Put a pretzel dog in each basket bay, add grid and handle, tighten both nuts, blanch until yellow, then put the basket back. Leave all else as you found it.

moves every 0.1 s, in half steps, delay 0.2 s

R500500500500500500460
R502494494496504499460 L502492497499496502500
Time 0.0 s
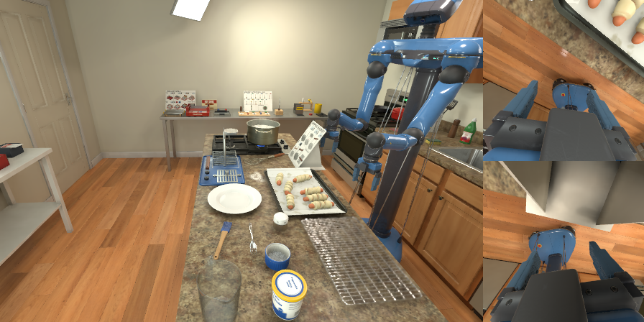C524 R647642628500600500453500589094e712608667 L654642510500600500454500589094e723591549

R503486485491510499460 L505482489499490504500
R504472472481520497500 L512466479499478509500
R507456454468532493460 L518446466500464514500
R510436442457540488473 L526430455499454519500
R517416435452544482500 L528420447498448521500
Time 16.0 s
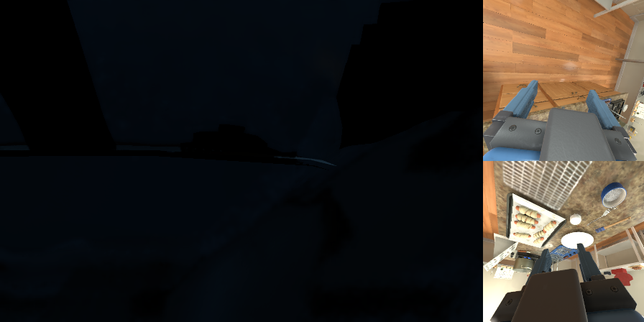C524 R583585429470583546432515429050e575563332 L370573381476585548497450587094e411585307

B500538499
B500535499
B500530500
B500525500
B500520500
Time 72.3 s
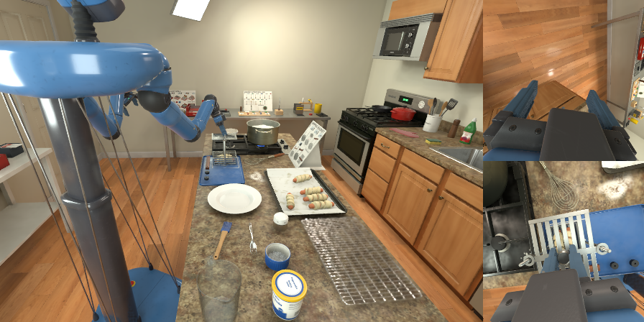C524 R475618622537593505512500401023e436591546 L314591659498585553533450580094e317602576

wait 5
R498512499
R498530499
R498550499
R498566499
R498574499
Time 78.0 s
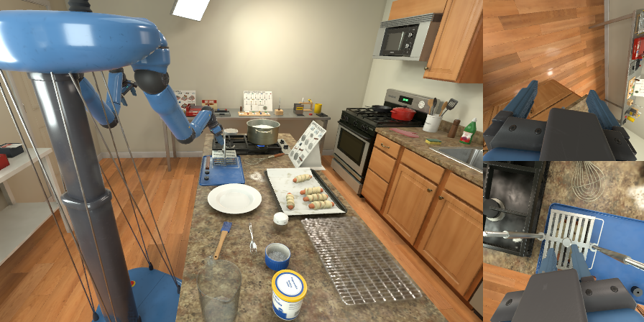C524 R468633621533592523553502415030e432590531 L314574659498585553533450580094e317585576

R454508493503422495500
R455508492505422496500 L500500500
R453508491505422496500
R452506489505422496500
R451506487505422496500
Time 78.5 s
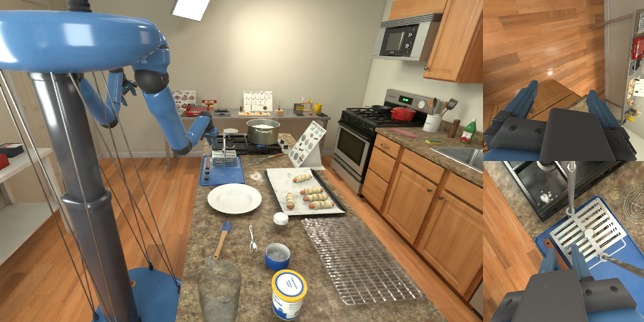C524 R455635620511589544597501474030e430598517 L314574659498585553533450580094e317585576

R452508485505424496500
R452508485505424496500
R452508485503422495500
R453508483503422495500
R455508482505422496500
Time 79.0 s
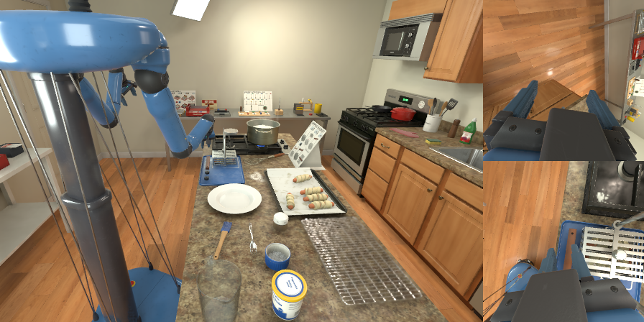C524 R442637616480587545589496546030e431600514 L314574659498585553533450580094e317585576

R455506482505422496500
R456506480503424495500
R460506481502428497500
R465506481504436498500
R474504488504452498500
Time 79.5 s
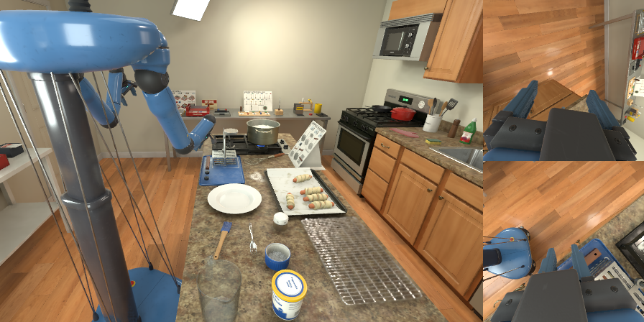C524 R429640611458587524533490594030e433597520 L314574659498585553533450580094e317585576

R486502493501470498500
R493500496
R498500499500496500500
hold
hold
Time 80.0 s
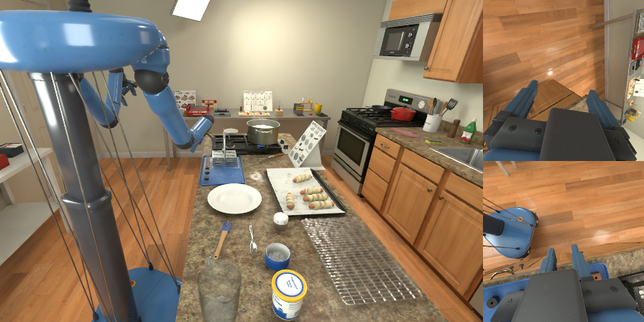C524 R423641608453588508495488599030e432593526 L314574659498585553533450580094e317585576

hold
B501503497
B502508492
R498500499 B503513487
B504518481
B506523475
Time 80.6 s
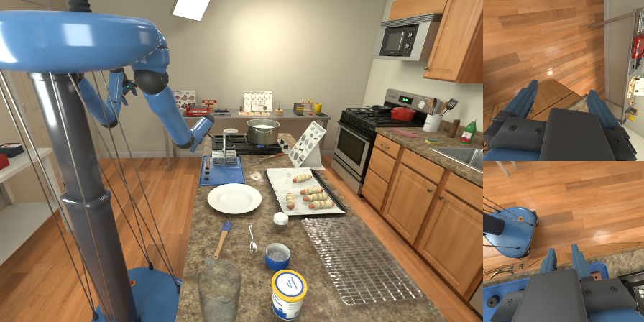C524 R423641608452588508495488599030e431593526 L315574660499584554534450580094e317585577

B507528470
B509533466
B510537460
B511541455
B512546451
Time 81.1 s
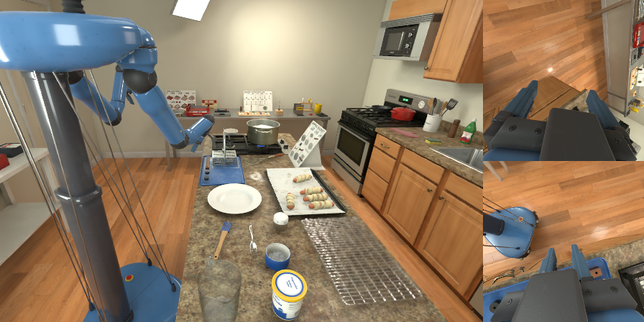C524 R424641610454588513505488599030e425593527 L322574673504584553542450576094e316585590

B514550447
B515553443
B516556441
B517559437
B518562434
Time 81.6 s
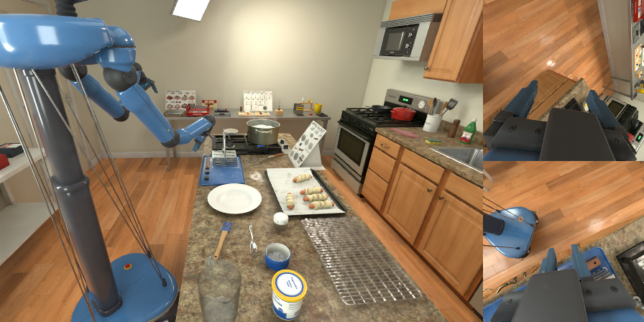C524 R428641612457588522524488596030e412593531 L340574694514584552556450566094e318585614

R502500501 B519564431
B520566429
B520567428
B521568426
B521569425
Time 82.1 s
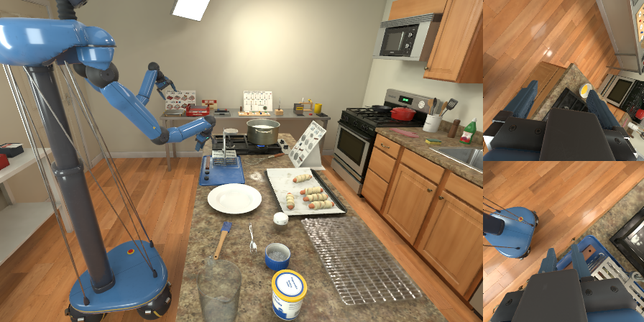C524 R433641615464588532548488587030e397593541 L369574716527584546571450549094e327585645

B521569426
B521569426
B521568426
B520567427
B519566429
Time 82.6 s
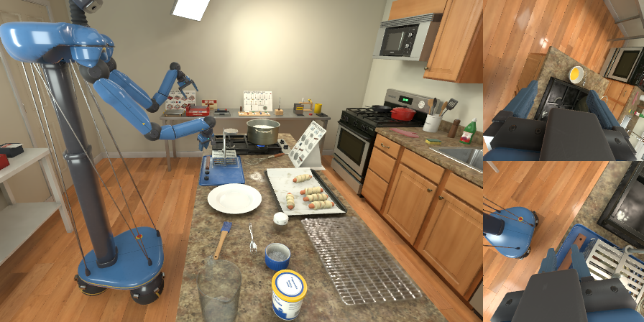C524 R440641616475588541571488569030e384593555 L407574732539585536582450527094e347585675

B519565431
B519563432
B518560435
B516558438
B515555441
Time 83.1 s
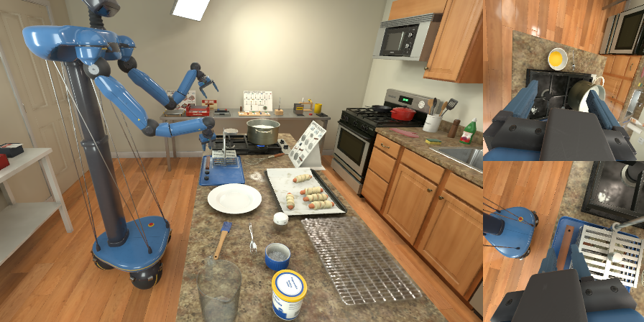C524 R446641615487588546587488547030e376593571 L446574735548585524587450503094e373585697

B515551445
B513547449
B511543453
B511540457
B510535463
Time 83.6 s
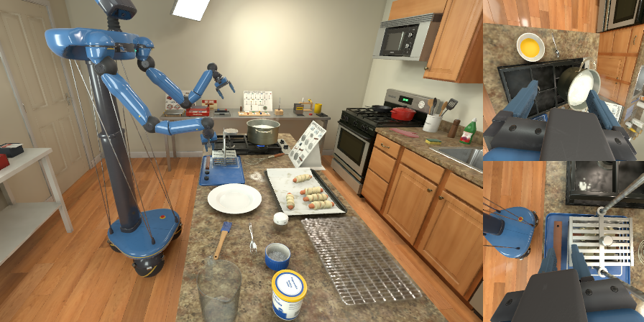C524 R451641613498588548596488527030e373593586 L478574730552585513585450484094e397585709

B508531468
B506526473
B505521477
B504515483
B502510489
